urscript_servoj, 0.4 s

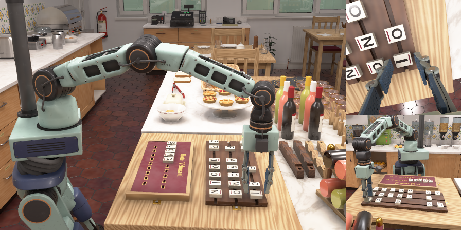R joints 38 66 14 47 -14 68 -100, 599 -368 46, -1 0 -100, 95 -30 0, 47. Torso joints 403. Base. Camera 131 -1329 629, 21 92 -33, 97 -22 -1
servoj([0.6677, 1.1511, 0.2439, 0.8242, -0.2453, 1.1910, -1.7378])
rq_move(168)
set_torso([0.403])
set_base([0.000, 0.000, 0.0000])

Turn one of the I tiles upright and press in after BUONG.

servoj([0.6671, 1.1705, 0.2416, 0.8239, -0.2469, 1.1729, -1.7373])
rq_move(207)
